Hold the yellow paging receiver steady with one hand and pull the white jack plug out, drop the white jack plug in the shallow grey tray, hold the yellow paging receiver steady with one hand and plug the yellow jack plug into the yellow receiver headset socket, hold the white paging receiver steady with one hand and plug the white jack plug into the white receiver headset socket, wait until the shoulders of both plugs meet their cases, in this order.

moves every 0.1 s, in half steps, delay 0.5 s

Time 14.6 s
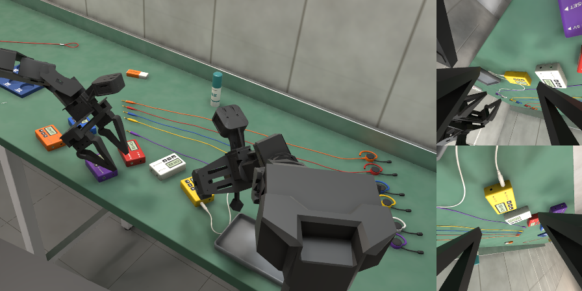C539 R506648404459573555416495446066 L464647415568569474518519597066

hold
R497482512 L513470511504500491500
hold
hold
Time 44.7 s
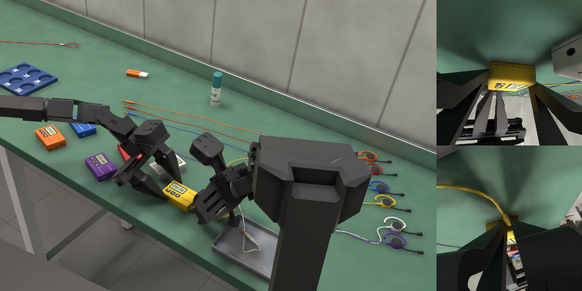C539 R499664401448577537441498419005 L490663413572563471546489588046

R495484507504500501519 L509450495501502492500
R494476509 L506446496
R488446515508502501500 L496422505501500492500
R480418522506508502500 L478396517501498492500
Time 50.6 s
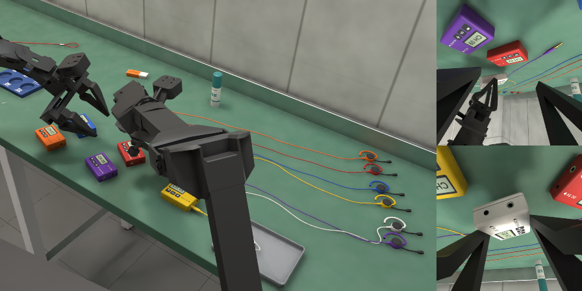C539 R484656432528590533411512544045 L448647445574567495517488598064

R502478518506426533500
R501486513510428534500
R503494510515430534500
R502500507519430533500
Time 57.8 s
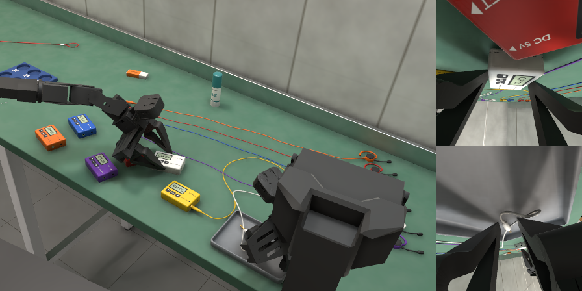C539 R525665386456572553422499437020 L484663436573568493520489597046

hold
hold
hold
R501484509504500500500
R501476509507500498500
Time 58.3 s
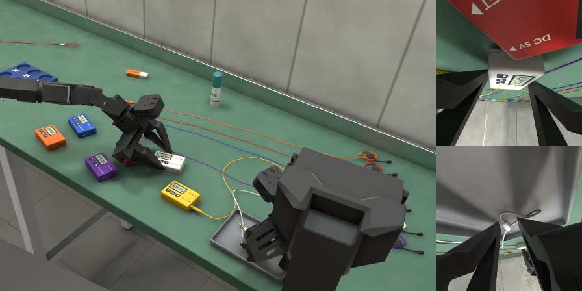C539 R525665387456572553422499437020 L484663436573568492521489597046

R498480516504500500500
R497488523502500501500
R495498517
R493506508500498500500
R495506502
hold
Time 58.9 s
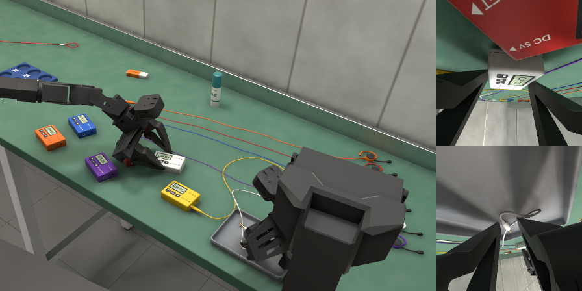C539 R525665387456572554423499437020 L484663436573568492521489597046

hold
hold
R497500501500498500480
R498498499502500501500
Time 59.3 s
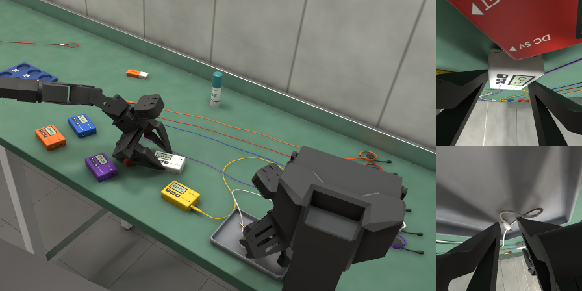C539 R525665388455572553422498437020 L484663436573568492521489597046

R500498500
hold
R502496501
hold
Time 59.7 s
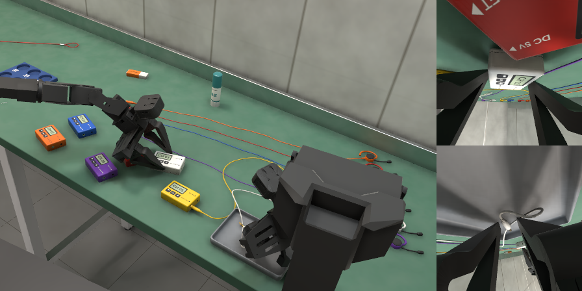C539 R524665388455571554422498437020 L484663436573568492521489597046

hold
R498466506504500500500
R492438514507496498500
R480422535505486498500
R466420560505472498500
R451434580504460495500
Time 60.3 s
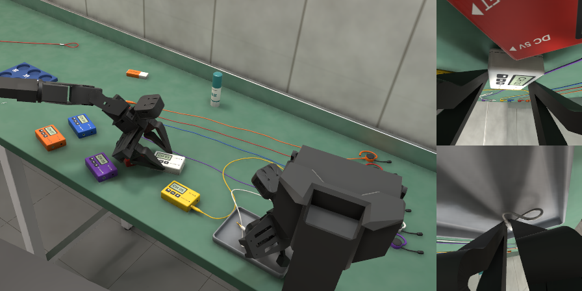C539 R524665388455571554422498437005 L484663436573568492521489597046

R442448593504454495500
R437466600502452494500
R435476605504452495500
R435490605504452495500
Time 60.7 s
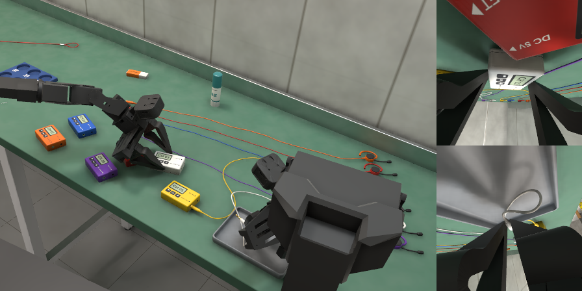C539 R523659390453571552424497435005 L484663436573568492521489597046

R436502606503454497500
R442514597503456497500
R450522588503460497500
R461522571505466498500
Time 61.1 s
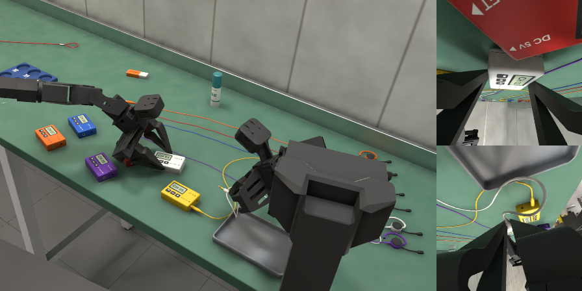C539 R515653403443572540441498419005 L484663436573568492521489597046

R472516554505474498500
R483504536
hold
hold
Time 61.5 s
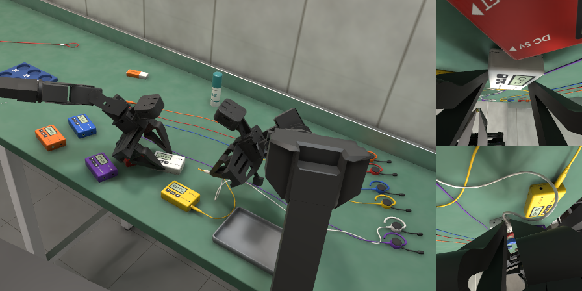C539 R506656419437573524463499407005 L484663436573568492521489597046

hold
R492496514505504493500
R487510516503508488500
R482514519
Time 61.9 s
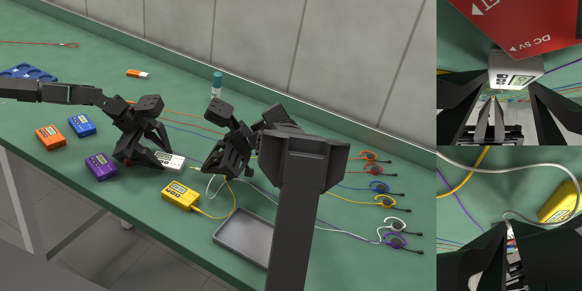C539 R502661426435574516475499403005 L484663436573568492521489597046

R475512514504504495500
R476498516
R481486520506504500500
R484480519
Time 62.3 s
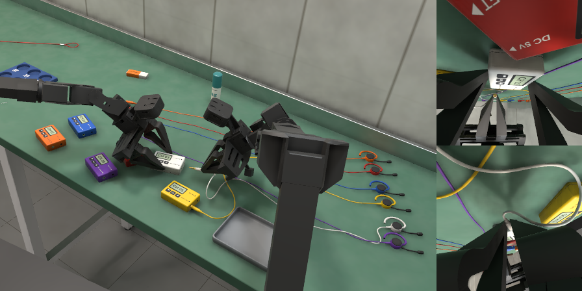C539 R502662427436575516474499403005 L484663436573568492521489597046

hold
hold
hold
R494478509504500501500
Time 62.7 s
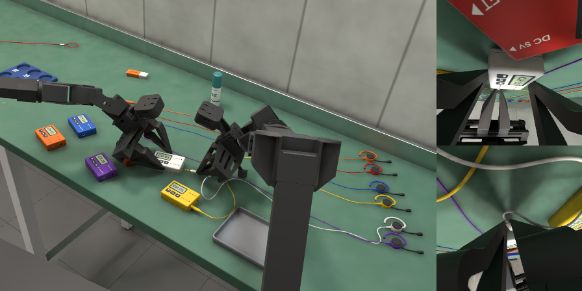C539 R500665428439577518472500404005 L484663436573568492521489597046

R496478505502498501500
R493478508
R490480513
R489480517
R486482514
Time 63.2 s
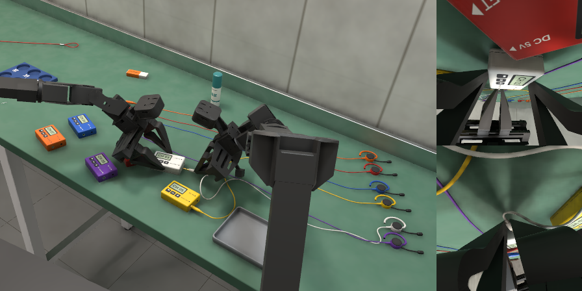C539 R499665429440577519471500404005 L484663436573568492521489597046

R487480512
R487478512
R478478511
R468478509506496502500
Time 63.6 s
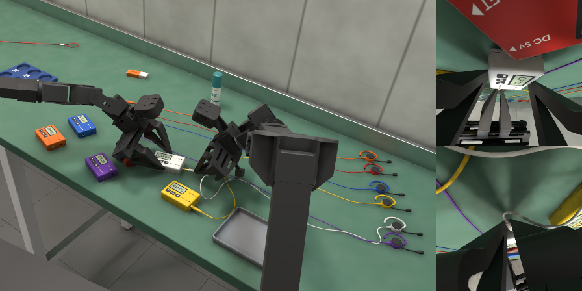C539 R499665429439578518471499404005 L484663436573568492521489597046

R460476508
R452476507507494505500
R451474509
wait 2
R477470504509496504500
R499466502512500503500
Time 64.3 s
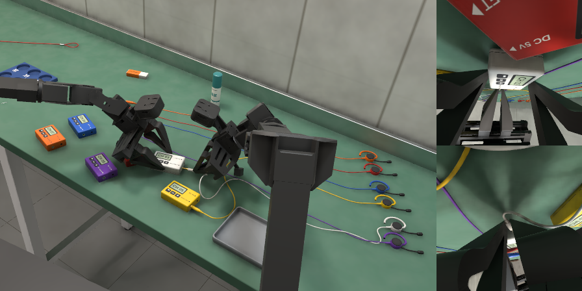C539 R498665429440578518471499404005 L484663436573568492521489597046

R506466502513500501500
hold
hold
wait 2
R503464508506502502500
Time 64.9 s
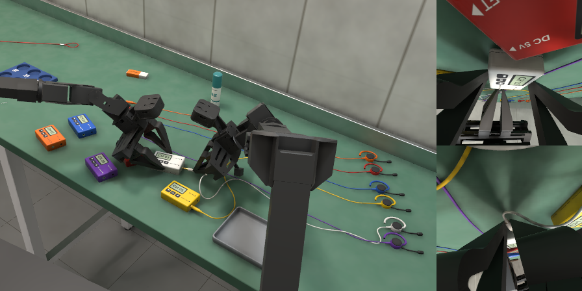C539 R498665429440578518471500404005 L484663436573568492521489597046

R502466507503504503500
R496470509
R492476514504502501500
R492478516
R489478517
R481478514506498502500
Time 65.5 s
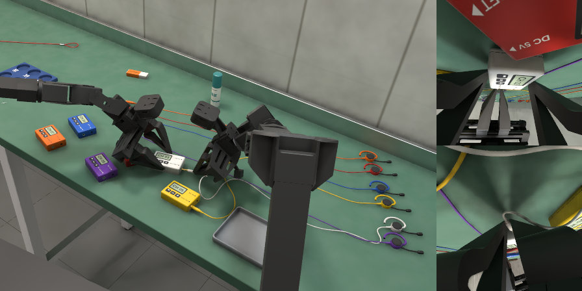C539 R498665429440577519472501404005 L484663436573568492521489597046

R472478510
R462476509505496504500
R456474508505494504500
R453474509
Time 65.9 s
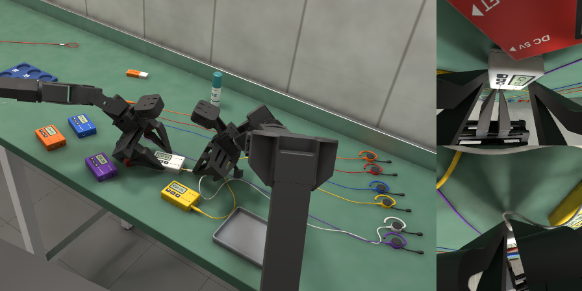C539 R498665429439577518470499404005 L484663436573568492521489597046

hold
R454474508507494505500
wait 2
R491458501508496501500
R523442496509498499500
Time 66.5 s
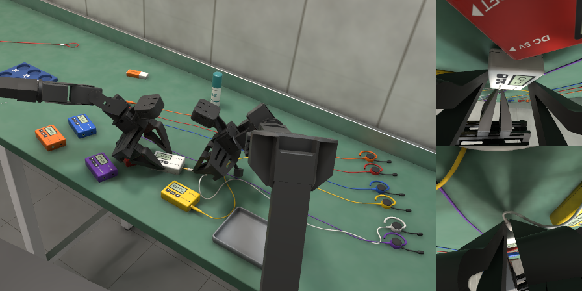C539 R498665429439577518470499405005 L484663436573568492521489597046

R535428499512500498500
R539420505513502499500
R532432511
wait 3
R491492505506498496500
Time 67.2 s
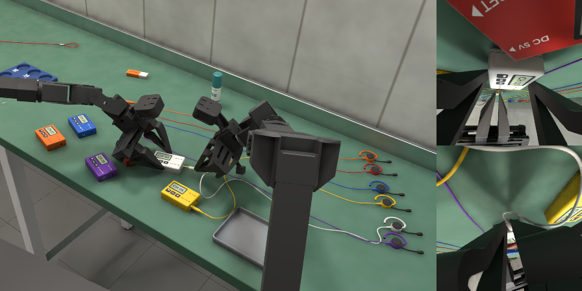C539 R500661428439577518471500404005 L484663436573568492521489597046

R482520502502496494500
R476528501
R470526501
R475504509504498501500
R481486516
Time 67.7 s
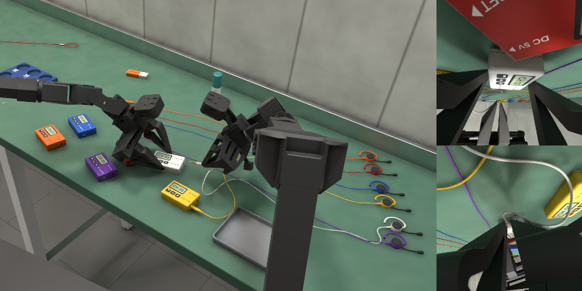C539 R503659428440577519470501404005 L484663436573568492521489597046

R486480518
hold
hold
hold
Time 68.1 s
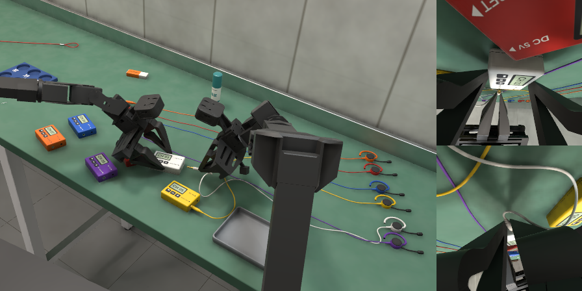C539 R501663428441579518471501404005 L484663436573568492521489597046

R497480507503500499500
R503480503501500496500
hold
R502476507
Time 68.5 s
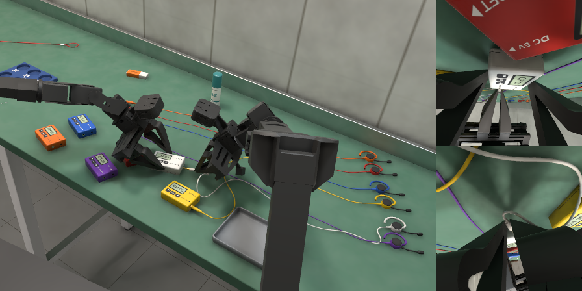C539 R499664429441579518472501404005 L484663436573568492521489597046

hold
hold
R492474514504500500500
R487474516
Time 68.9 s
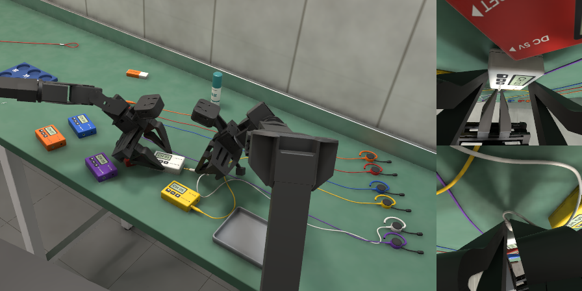C539 R499665429442580517471500404005 L484663436573568492521489597046

R484476519
R481478516
R481480514
R484480513
hold
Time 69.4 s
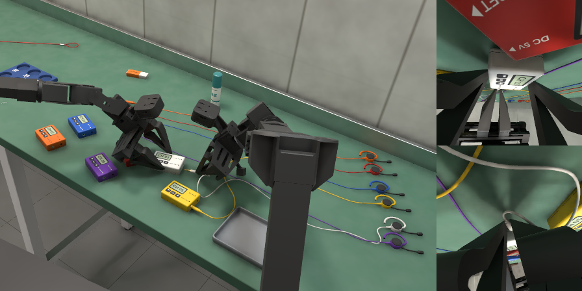C539 R500665428442580516471499404005 L484663436573568492521489597046

R486480514
R478478511506498500500
R468476509506496502500
R458476507
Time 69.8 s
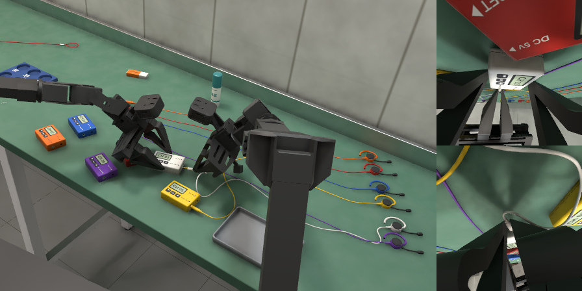C539 R498664429443580516472499404005 L484663436573568492521489597046

R452474507507494505500
R450474506
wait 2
R477470504511496504500
R501466503515498506500
R507464503515500506500
hold
R510460508
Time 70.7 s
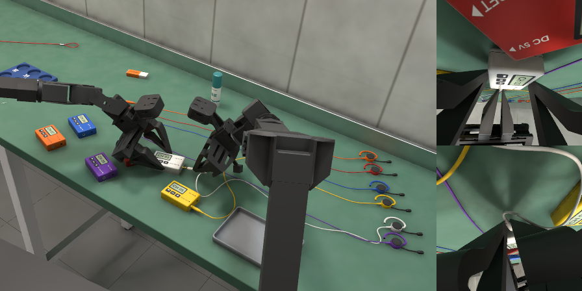C539 R498664430443581516471499404005 L484663436573568492521489597046

hold
hold
hold
R507466505505502498500
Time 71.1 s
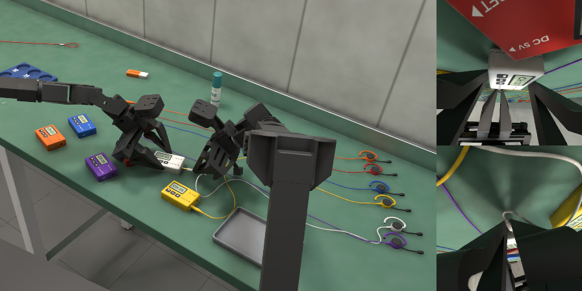C539 R498665429441579518472501404005 L484663436573568492521489597046

R507470503503502497500
R507472503
R504470506
R502470507504500500500
hold
R501468509
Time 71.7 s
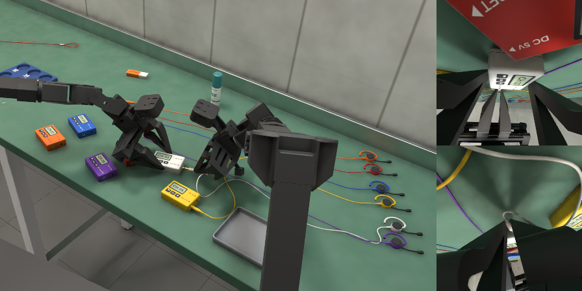C539 R499664429441579518472501404005 L484663436573568492521489597046

hold
R499468513
R491470518508502501500
R483472521507502503500
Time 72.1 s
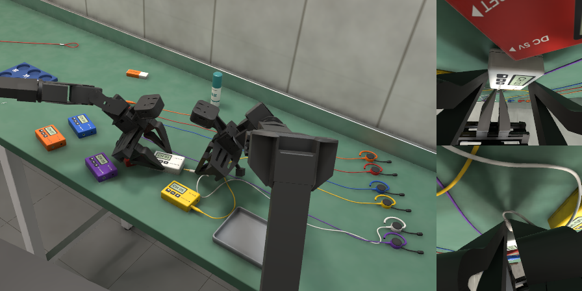C539 R499665428442580517472500404005 L484663436573568492521489597046

R480474522
R479476520
R483480517
hold
R477478515
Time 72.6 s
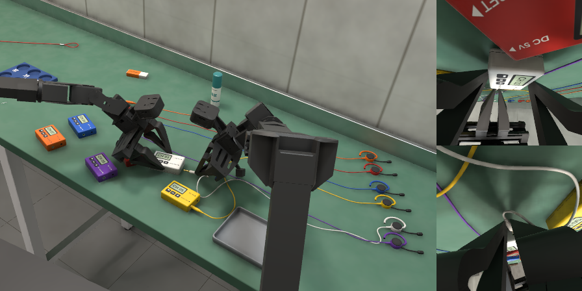C539 R499665428442580517471499404005 L484663436573568492521489597046

R467476513506498502500
R459476512505496504500
R451476511507494505500
R449476510
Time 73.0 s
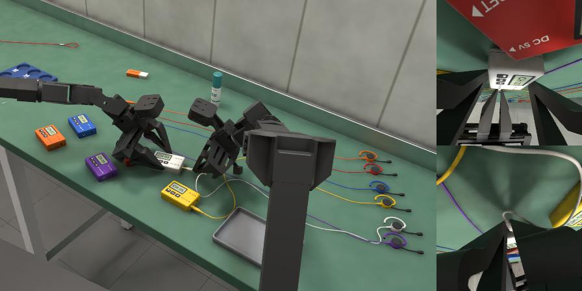C539 R498664429442580517471500404005 L484663436573568492521489597046

hold
hold
hold
R486454503509496504500
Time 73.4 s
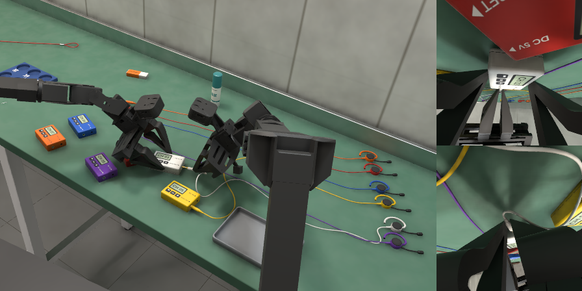C539 R498664430442580518470500405005 L484663436573568492521489597046

R519438501511498504500
R530424501514498503500
R534418507514500501500
R530432512
hold
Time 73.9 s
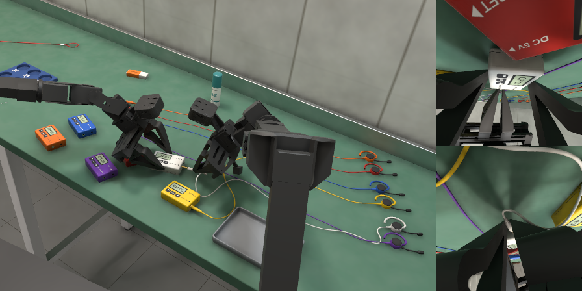C539 R498665430442580518470499405005 L484663436573568492521489597046

hold
hold
R495486507504500489500
R487512501499502480500
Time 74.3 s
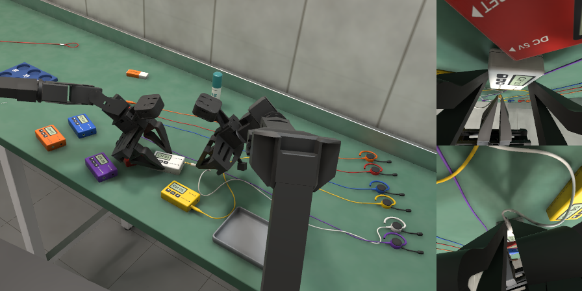C539 R501660429441579519471501404005 L484663436573568492521489597046

R478518502
R468514505
R473504509
R483494515504500500500
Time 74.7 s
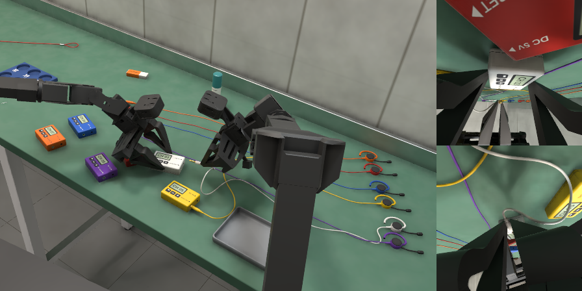C539 R502659429441579518471501404005 L484663436573568492521489597046

R489484517
hold
hold
R493480512
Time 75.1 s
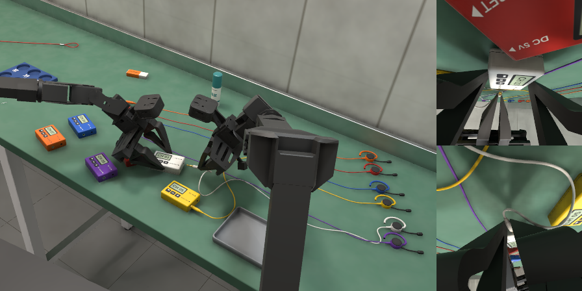C539 R500663429448584518471502404005 L484663436573568492521489597046

hold
R494484509504500501500
R494488504502500501500
R494488504499500502500
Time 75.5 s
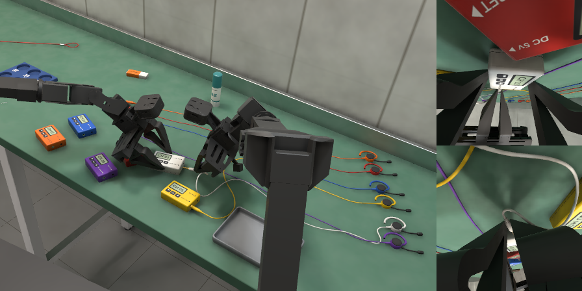C539 R499664429448584517471502404005 L484663436573568492521489597046

hold
R495486507502500501500
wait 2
R497480512
R495480513505500498500
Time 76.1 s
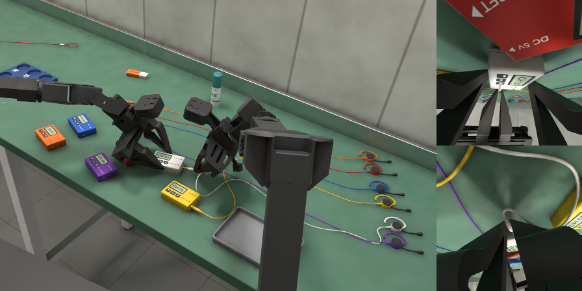C539 R499664429448584517471501404005 L484663436573568492521489597046

R492478514
R489478517507500498500
R485480516
R486482514
hold
R489482513
